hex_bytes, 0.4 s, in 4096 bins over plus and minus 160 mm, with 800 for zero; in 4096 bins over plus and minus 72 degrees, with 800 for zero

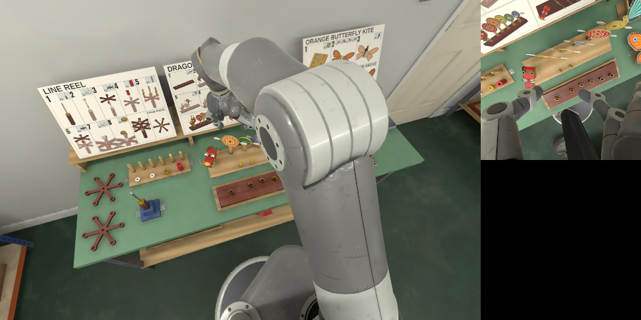R -30 604 506, 13 99 11, 98 -11 -18, 63, tips 0 -45 176, 30 124 157, 0 42 178, -30 125 157. Base. Head 40 59. Camera 909, 0 86 51, 100 0 0

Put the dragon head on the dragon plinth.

8274257D18548EC86594F800800800800800800800800800800800800800800800800800
